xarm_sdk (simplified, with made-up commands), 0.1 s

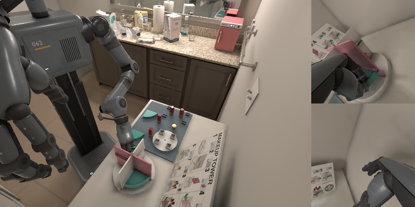R 702 -169 578, -3 23 -97, 86 -49 -14, 96, tips 17 -13 122, 29 106 123, 6 107 125, -18 107 121. L 519 32 78, 12 -2 -99, -93 35 -12, 0, tips 17 -40 122, 24 -54 124, 6 -53 124, -14 -42 56. Camera 910 -172 769, -52 52 -68, 69 72 3
right.set_servo_cartesian([701.9, -168.7, 578.2, -171.8, -10.9, 58.8])
right.set_gripper_position(850)
right.move_thumb(16.8, -12.7, 121.9)
right.move_index(29.1, 106.0, 123.5)
right.move_middle(5.6, 107.0, 124.6)
right.move_ring(-18.0, 106.8, 121.1)
left.set_servo_cartesian([518.5, 31.6, 77.5, -173.1, 1.2, -110.3])
left.set_gripper_position(0)
left.move_thumb(16.7, -39.7, 122.5)
left.move_index(24.1, -54.0, 124.2)
left.move_middle(5.6, -52.9, 123.8)
left.move_ring(-13.5, -42.5, 56.2)

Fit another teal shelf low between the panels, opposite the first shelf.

left.set_servo_cartesian([523.6, 28.4, 77.4, -173.0, 1.2, -110.3])
left.move_thumb(21.6, -71.8, 105.5)
left.move_index(23.1, -35.6, 115.2)
left.move_middle(5.6, -35.0, 112.8)
left.move_ring(-13.4, -42.5, 56.2)
